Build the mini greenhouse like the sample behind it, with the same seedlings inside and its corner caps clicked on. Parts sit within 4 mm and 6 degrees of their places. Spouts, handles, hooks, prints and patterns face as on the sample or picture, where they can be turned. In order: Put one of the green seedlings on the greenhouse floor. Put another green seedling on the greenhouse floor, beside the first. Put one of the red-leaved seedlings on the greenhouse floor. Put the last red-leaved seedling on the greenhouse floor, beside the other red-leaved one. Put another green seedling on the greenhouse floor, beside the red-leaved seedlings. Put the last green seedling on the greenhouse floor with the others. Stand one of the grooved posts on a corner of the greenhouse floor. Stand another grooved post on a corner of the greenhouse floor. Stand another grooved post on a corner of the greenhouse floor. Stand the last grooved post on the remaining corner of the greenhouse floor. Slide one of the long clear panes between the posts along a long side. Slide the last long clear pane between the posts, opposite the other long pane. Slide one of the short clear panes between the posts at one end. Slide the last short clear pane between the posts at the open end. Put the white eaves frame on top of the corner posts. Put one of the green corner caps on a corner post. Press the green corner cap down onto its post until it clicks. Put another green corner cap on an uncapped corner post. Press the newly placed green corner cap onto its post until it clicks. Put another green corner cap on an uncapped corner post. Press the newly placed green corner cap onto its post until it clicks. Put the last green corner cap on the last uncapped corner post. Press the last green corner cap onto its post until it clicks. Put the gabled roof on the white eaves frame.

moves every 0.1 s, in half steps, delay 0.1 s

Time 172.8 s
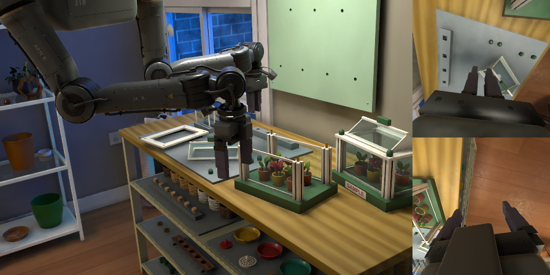C518 R511607511500600500441500419094e420557517 L534612662500600500417500444019e454564628

L454506598500504500500
L455506600500504500500
L456504602502506499500
L455504600503504501500
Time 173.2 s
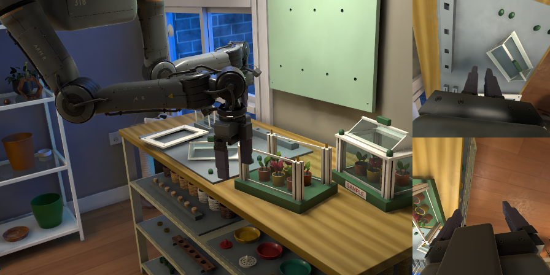C518 R511607511500600500441500419094e420557517 L524613685500600499415500447019e458564627

L454504598501504502500
L455504600500504500500
L455506600502504499500
L455506600503504501500
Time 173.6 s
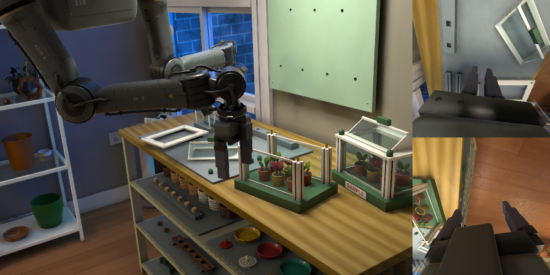C518 R511607511500600500441500419094e420557517 L513615707500600499414500450019e464563634

L454504598501504502500
L453502601500504500500
L453504601502504499500
L455506600503504501500
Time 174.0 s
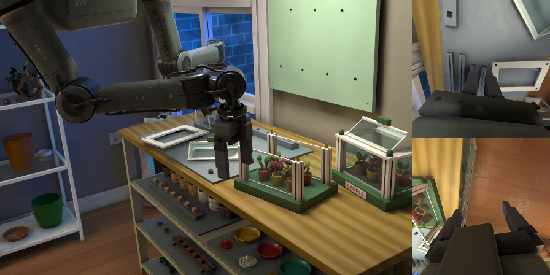C518 R511607511500600500441500419094e420557517 L503616729500600499412500452019e470559646

L454508598501504502500
L456512593501504502500
L469524569502504499500
L483534537
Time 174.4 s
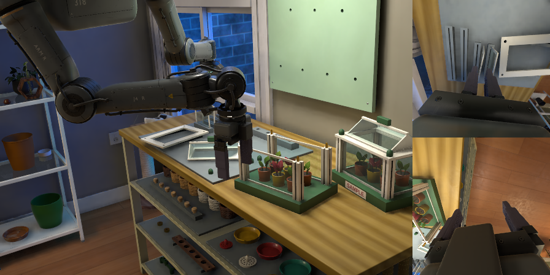C518 R511607511500600500441500419094e420557517 L494619748500600499410500455019e474551662

L492524515
hold
hold
hold
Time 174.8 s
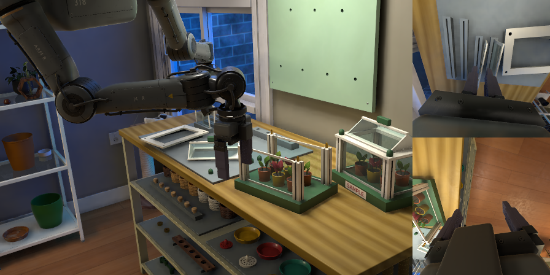C518 R511607511500600500441500419094e420557517 L493622750500600500410500456019e474549664

hold
hold
hold
L499520498
L498542496
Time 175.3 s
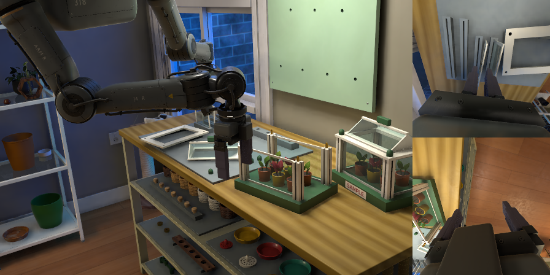C518 R511607511500600500441500419094e420557517 L493624750500600500410500455019e474549664

L498554496
L497558499
L498548501
L499532498
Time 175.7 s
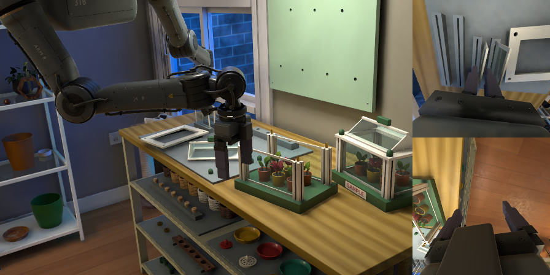C518 R511607511500600500441500419094e420557517 L492636750500600500410500455019e476546668

L500516500
hold
hold
L500500500500500500481
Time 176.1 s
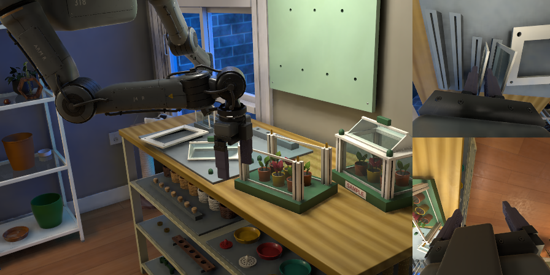C518 R511607511500600500441500419094e420557517 L493638750500600500410500455019e476545670

hold
hold
hold
hold
hold
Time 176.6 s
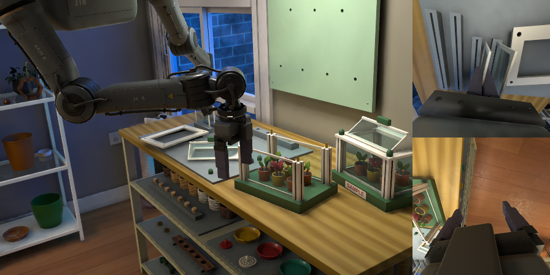C518 R511607511500600500441500419094e420557517 L492638750500600500411500455007e476545670

hold
hold
L500468500
L502436499500502500500
L506420486500504500500
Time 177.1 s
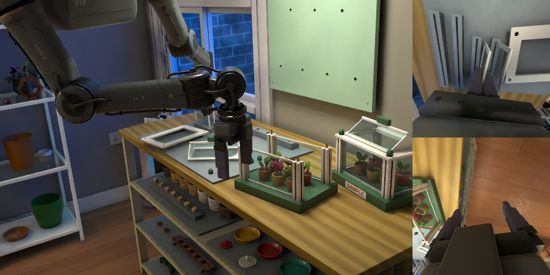C518 R511607511500600500441500419094e420557517 L492631750500600500410500456007e475548666

L514414469500506500500
L524426439498510501500
L535446416498516501500
L539466401498520501500
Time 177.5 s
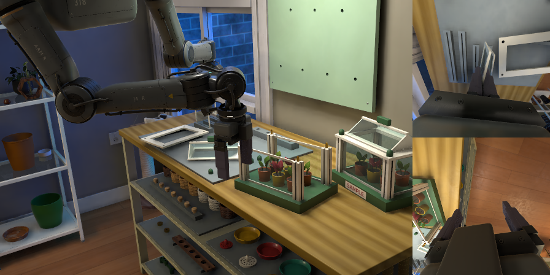C518 R511607511500600500441500419094e420557517 L497615738500600501407500463007e470556652

L540478396498520501500
L540484396499520498500
L541484398499522498500
L540486396498522501500
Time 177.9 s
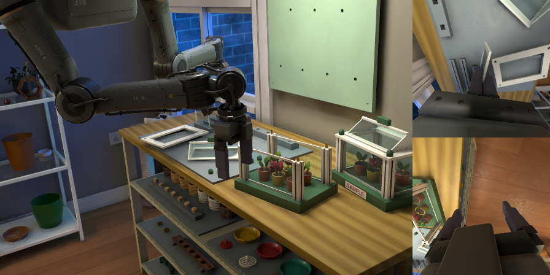C518 R511607511500600500441500419094e420557517 L506610715500600501402500478007e463562636

L541486398498520501500
L541486398498520501500
L540486396500520500500
L539484397499520498500e472504460
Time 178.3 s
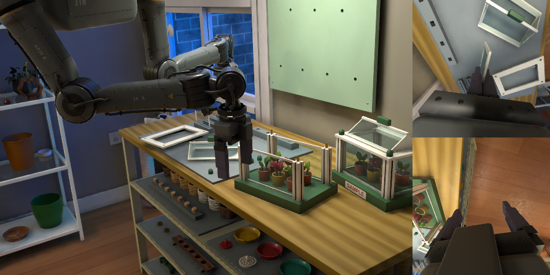C518 R511607511500600500441500419094e420557517 L516607692500600501400500494007e455564627

L540484396497520499500e477502467
L541484398498520501500
L540486400500520500500
L539486398500520500500
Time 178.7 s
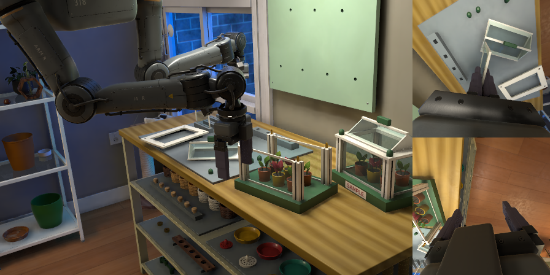C518 R511607511500600500441500419094e420557517 L525603669500600501400500509007e449564622

L541484398498520501500
L542484399497520499500
L542484399499520498500
L539484398500520500500
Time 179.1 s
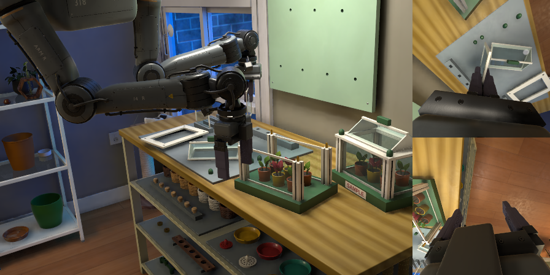C518 R511607511500600500441500419094e420557517 L534600646500600500403500525007e449564624

L539484398500520500500
L542484399497520499500
L541484398497520499500
L541484398500520500500
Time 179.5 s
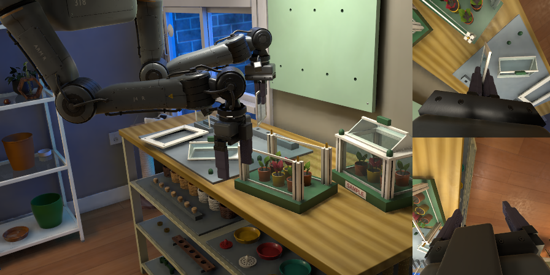C518 R511607511500600500441500419094e420557517 L543596623500600500408500540007e455564625

L542484399500520500500
L542484399498520501500
L541484398498520501500
L541484398499520498500
